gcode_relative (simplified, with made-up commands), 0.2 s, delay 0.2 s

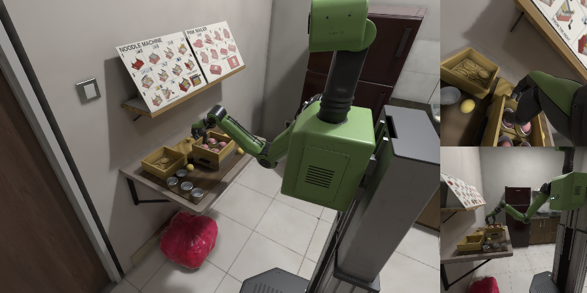R 591 -307 165, 6 -14 -99, 95 -31 10, 34, tips 15 24 124, 21 72 125, 4 73 125, -12 70 122. Base. Camera 75 573 828, 34 -75 -57, -91 -41 -1

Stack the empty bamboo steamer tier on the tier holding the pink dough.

G91 G1 X21.0 Y28.4 Z-2.4 A-2.3 B-2.1 C7.1 S28.0
M100 (thumb) -0.1 -2.1 0.0
M100 (index) 1.0 2.6 0.1
